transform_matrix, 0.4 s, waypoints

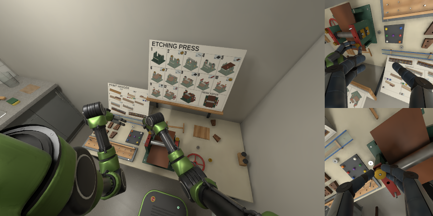R 497 216 1056, 0 0 -100, -45 -89 0, 19, tips 0 -18 145, 12 13 145, -12 24 148. L 458 401 1174, 32 -40 -86, 24 91 -33, 60, tips 0 39 145, 12 -38 146, -12 -37 146. Base. Camera 111 22 1833, 62 17 -77, 26 -97 0
right matrix: 0.894 -0.449 0.000 0.497 -0.449 -0.894 -0.005 0.216 0.002 0.004 -1.000 1.056; gripper: 0.019; thumb: 0.000 -0.018 0.145; index: 0.012 0.013 0.145; middle: -0.012 0.024 0.148
left matrix: -0.918 0.240 0.317 0.458 0.100 0.911 -0.400 0.401 -0.385 -0.335 -0.860 1.174; gripper: 0.060; thumb: 0.000 0.039 0.145; index: 0.012 -0.038 0.146; middle: -0.012 -0.037 0.146
base: 0.000 0.000 0.000

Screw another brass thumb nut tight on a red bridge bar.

right matrix: 0.896 -0.445 0.002 0.492 -0.445 -0.896 0.002 0.186 0.001 -0.003 -1.000 1.094; gripper: 0.039; thumb: 0.000 -0.029 0.145; index: 0.012 0.027 0.146; middle: -0.012 0.031 0.146
left matrix: -0.917 0.240 0.317 0.457 0.101 0.911 -0.399 0.401 -0.385 -0.335 -0.860 1.174
base: 0.000 -0.001 0.000
